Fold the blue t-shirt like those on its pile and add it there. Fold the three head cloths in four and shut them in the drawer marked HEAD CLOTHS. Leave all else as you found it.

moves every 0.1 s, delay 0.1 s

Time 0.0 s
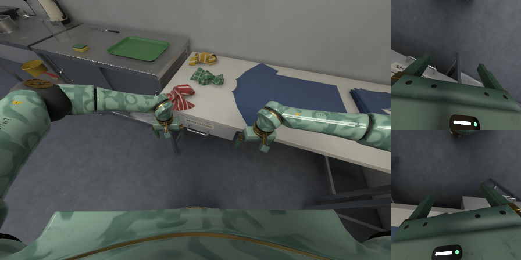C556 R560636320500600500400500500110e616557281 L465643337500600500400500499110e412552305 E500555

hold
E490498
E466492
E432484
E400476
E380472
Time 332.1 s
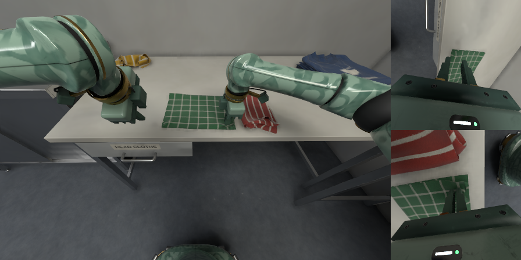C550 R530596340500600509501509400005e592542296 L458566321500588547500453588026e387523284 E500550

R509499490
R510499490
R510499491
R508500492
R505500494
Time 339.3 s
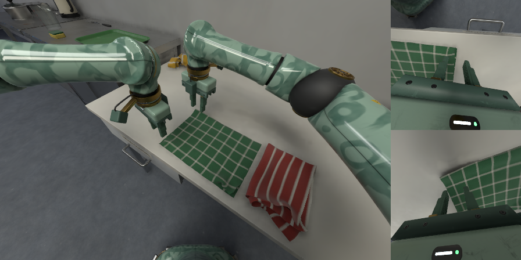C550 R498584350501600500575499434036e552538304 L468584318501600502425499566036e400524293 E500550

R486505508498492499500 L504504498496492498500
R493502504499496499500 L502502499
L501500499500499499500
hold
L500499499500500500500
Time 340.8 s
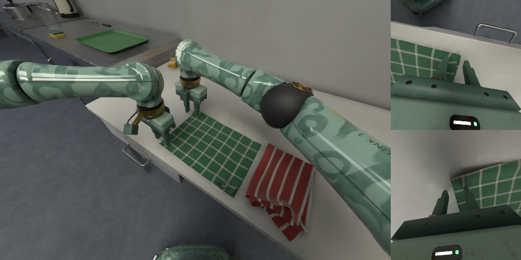C550 R494595353502600498580497440036e544544302 L469595318503600498420503560036e400531294 E500550

hold
R500500499 L500500500
R500504499 L500504500
R500508499 L500508499
R500509500 L500508499
R500507500 L500506499
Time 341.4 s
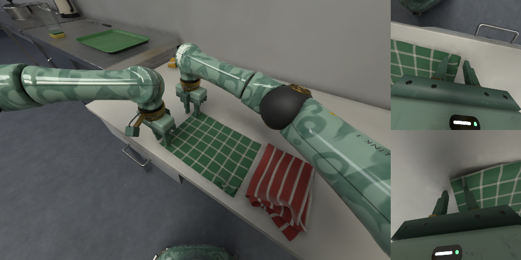C550 R494598353502600498580497440036e544546302 L469598318503600498420503560036e400532295 E500550

R500504499 L500504499
R500502499 L500503499
R501503499 L500503500
hold
hold
R500502500
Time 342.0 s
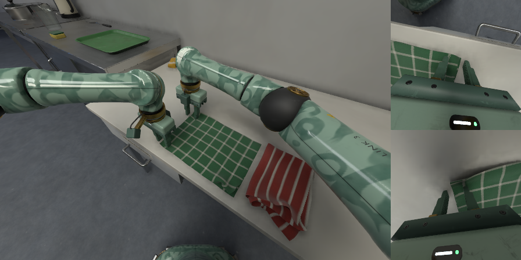C550 R495599353503600498580497440036e544546302 L469599318503600498420504560036e400533295 E500550

hold
hold
R500502500500500500493 L500502500500500500493
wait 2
R500503500500500500493 L499502500500500501493
hold
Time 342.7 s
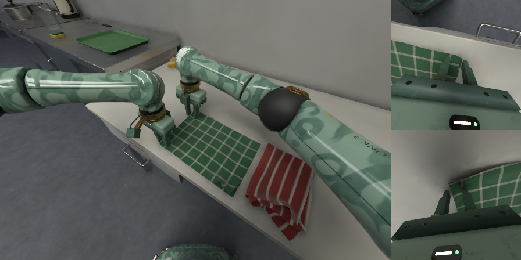C550 R495599353503600498580497440022e543546302 L469599318503600498420504560023e400533295 E500550

R500502500500500500493 L500502500500500500493
hold
R500502500500500501493 L499503499500500500493
R500503500
R500503500500500500497 L499502499500500501496
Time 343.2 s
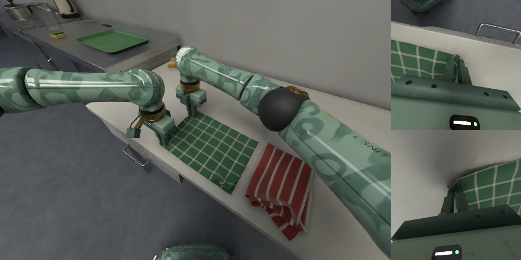C550 R494598353502600498580497440010e544546302 L469598318504600498420504560012e400533295 E500550

hold
R501502501500500500497 L499503500500500501497
hold
hold
L499502500499500500500
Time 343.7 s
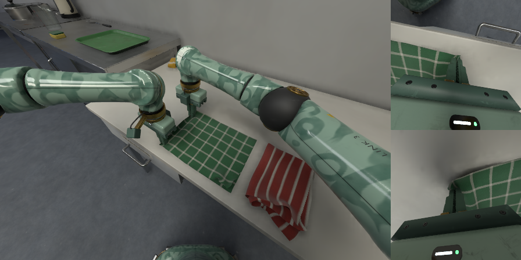C550 R494598353502600498580497440003e543546302 L469598318503600498420503560003e400533295 E500550

R501503500501500499497
L499503499500500500504
hold
R501503501500500500504
hold
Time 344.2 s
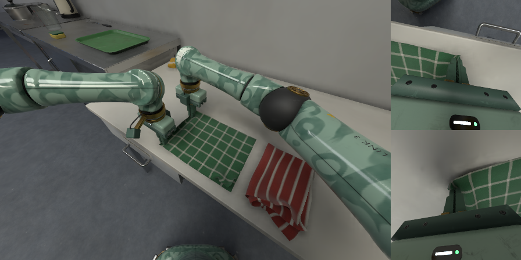C550 R494598353502600499580497440002e544546302 L469598318503600498420504560003e400533295 E500550

hold
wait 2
R501496500 L500496499499500501500
R501489499501500500500 L500489499500500502500
R503479497501500501500 L502479498501500503500
R506472494501500502500 L505472496501500503500
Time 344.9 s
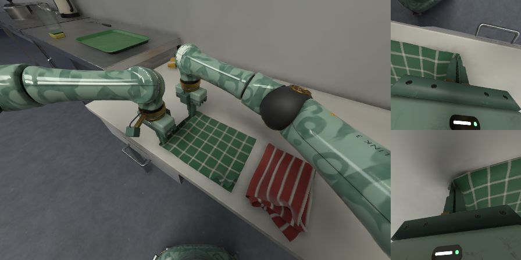C550 R495595352502600499580498440002e546544302 L469595318502600499420502560003e401529295 E500550

R509471491502500503500 L509471494501500504500
R512473490502500504500 L512473492502500504500
R515476488502500504500 L515476489503500504500
R517479487502500504500 L516480487503500504500
R515484488502500503500 L514485488502500503500
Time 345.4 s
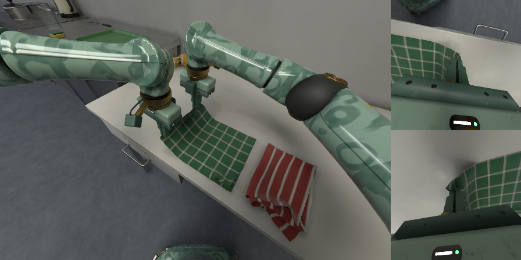C550 R500581348496600504580506440002e562539304 L475581314495600503420494560003e409516296 E500550

R512489491 L511490491501500502500
R506495495500500501500 L505495495
R502498498
L500500499
hold
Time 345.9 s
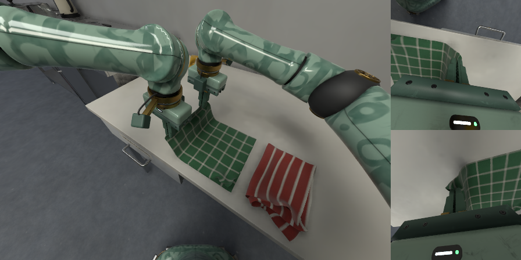C550 R504578345493600505580509440002e567538303 L478578311492600504420491559003e413513296 E500550

hold
hold
R504496497501500501500 L504496496500500501500
R508493494 L510492493501500502500
R515489490502500503500 L516489489503500503500
R519488487503500504500 L520488485503500504500
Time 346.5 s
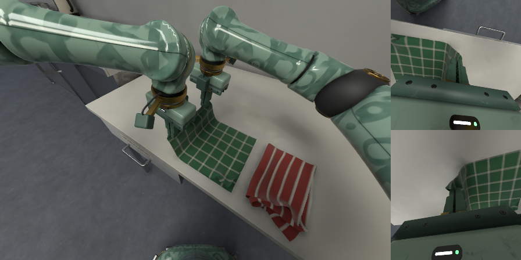C550 R508575342491599507580512441002e573538302 L482575308490599506420488559003e418509296 E500550

R521489485503500505500 L523489483503500504500
R522491485503500505500 L525491483503500504500
R523495484503499505500 L525495483504500504500
R524499484503499504500 L524499483504500504500
R524504483502500504500 L524504483503500504500
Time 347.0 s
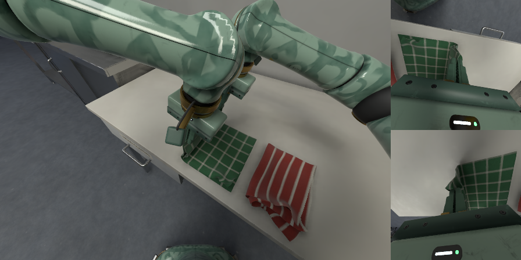C550 R519572335482597514578523442002e591539296 L495572299482597513422478558003e435501294 E500550

R523507483502500504500 L524507483502500504500e535499498
R523510484502500504500 L523510483503500504500
R523512485502500504500 L522512484503501504500
R522514485502500504500 L522513484503501504500
R521516485502500504500 L521515484502500503500
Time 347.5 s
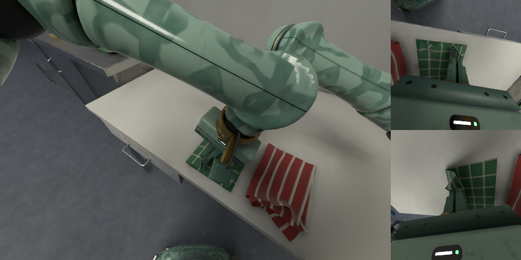C550 R532577326475595518576531443002e607547286 L507577291474595518424469557003e455500292 E500550

R520518486502500503500 L519518485502500502500
R518520487502500502500 L518520487502500502500
R516522488502500502500 L517522487501500502500
R515522489501500502500 L515522488501500502500
R512519492501500502500 L512519491e518515498
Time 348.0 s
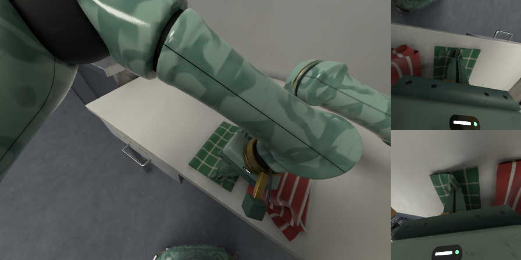C550 R541588319470593521575536444002e618555273 L517588284469593520425463556003e471506288 E500550

R508514494 L508514494501500500500e511516502
R504507497 L503507497e504511503
hold
L500500499
hold
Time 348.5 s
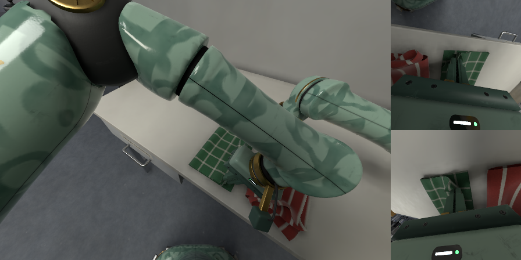C550 R543593318469593521575537445002e620556269 L519593283469593521425463555003e473511289 E500550

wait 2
R500501500500500500518 L499501499500500501517
R500502499 L500502499e499506503
R500503499 L500502499e499511505
R500502499 L500502499e499509504
Le499504502
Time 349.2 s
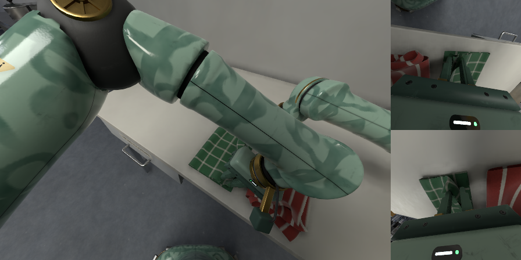C550 R543593318469593521574537445020e620557269 L519593282468593521426462555020e473513290 E500550

hold
hold
L500500500
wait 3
R503500497 L503500497500501499500
R507501495 L507500495e503505500
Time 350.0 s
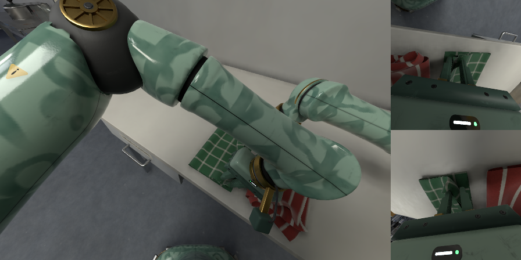C550 R544593318469593521575537445020e621557268 L519594282469593521426462555020e474514290 E500550

R511501492500500499500 L511500492500500499500e503521505
R514500491499500498500 L514500490499500498500e501539510
R514497490498500497500 L514498490498500496500e500541509
R513494491497500497500 L513495491498500496500e499537506
R510489493497500496500 L510489493498500496500e500522503
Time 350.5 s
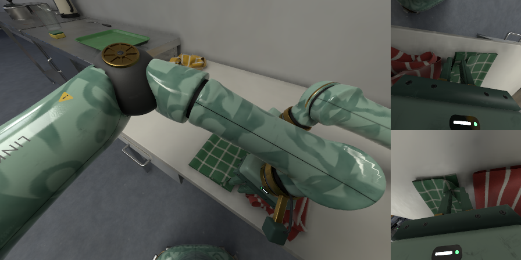C550 R550593313472594519576534444020e624554263 L526593278473594519425467557020e475531294 E500550

R507486495498500496500 L507486495498500496500e499504501
R503486497498500497500 L503487497e499495500
R502489498 L501490498499500499500
R501495499 L500494499
R500498500
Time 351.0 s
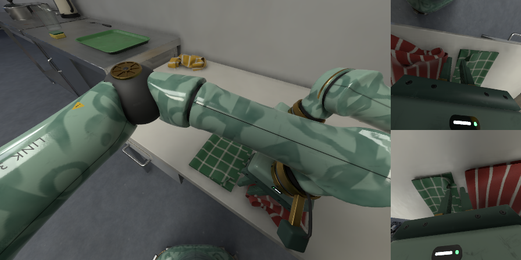C550 R553587312477596516577528443020e625550264 L529587276477596516423472558020e474531294 E500550

L500499499
hold
hold
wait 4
R499492500499500498516 L496492502499500498516
R499483500498500497500 L492483506498500497500
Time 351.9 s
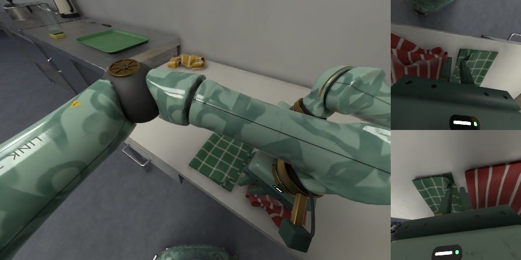C550 R553587312477596516577528443020e624549265 L528587276478596516423472558021e473530294 E500550

R498474500497500496500 L486474510497499496500
R498469500496501495500 L482470512496500495500
R499472500497504495500 L475473515497503495500e464492512
R499479500498508496500 L469479517498506496500e461498512
R500485500498512497500 L466485517499508498500e460501510
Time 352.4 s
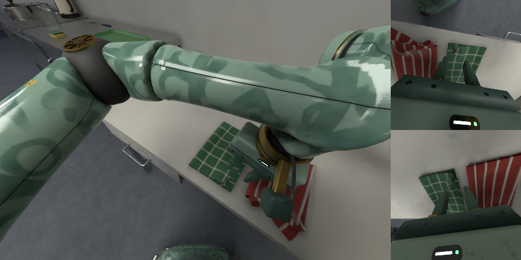C550 R552574312485598512576519438036e620540272 L519574283487598511423482561036e456525300 E500550

R500487501499515499500 L465488518500510500500e460501508
R499489501500516500500 L463490519500512500500
R500491500500516500500 L461491518500512500500e456497502
R500491501500516499500 L460492518501511500500e455496499
R500492500500515499500 L460493517501511500500e455497496
